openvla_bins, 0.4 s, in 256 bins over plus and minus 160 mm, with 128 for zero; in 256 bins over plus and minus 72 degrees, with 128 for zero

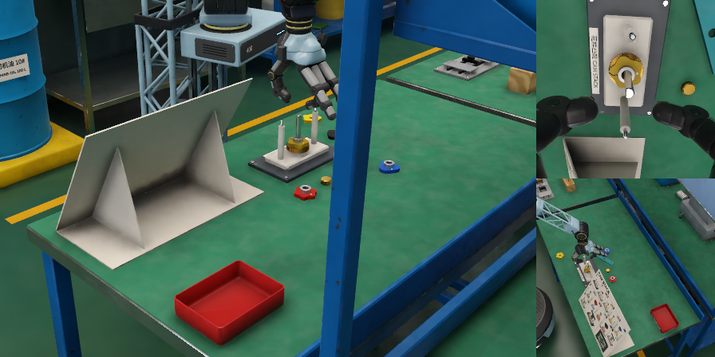R 72 -180 1690, 1 89 46, 73 31 -61, 51, tips 0 -38 160, 30 125 157, 0 36 162, -30 125 156. Base. Camera 1640, 2 -88 -47

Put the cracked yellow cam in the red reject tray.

128 143 136 128 128 128 85 128 128 128 128 128 128 128 128 128 128 128 128 128 128 128
